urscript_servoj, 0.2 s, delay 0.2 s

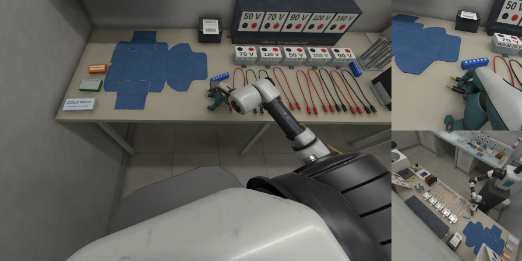R joints -1 41 114 -150 59 -121, 459 -244 9, 24 40 -88, 86 -51 0, 42, tips 15 8 118, 15 86 119, 6 44 74, -10 40 66, -21 39 60. Torso joints 304. Base. Head -20 60. Camera 84 -27 582, 41 -17 -90, -34 -94 2
servoj([-0.0249, 0.7231, 1.9915, -2.6181, 1.0302, -2.1178])
rq_move(144)
set_thumb([0.015, 0.008, 0.118])
set_index([0.015, 0.086, 0.119])
set_middle([0.006, 0.044, 0.074])
set_ring([-0.010, 0.040, 0.066])
set_little([-0.021, 0.039, 0.060])
set_torso([0.304])
set_base([0.000, 0.000, 0.0000])
set_head([-0.3501, 1.0507])

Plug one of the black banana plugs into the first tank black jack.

servoj([-0.0751, 0.7273, 2.0534, -2.6541, 1.0381, -2.0707])
rq_move(141)
set_thumb([0.014, 0.007, 0.119])
set_index([0.014, 0.086, 0.119])
set_middle([0.006, 0.043, 0.074])
set_base([0.000, 0.000, 0.0001])
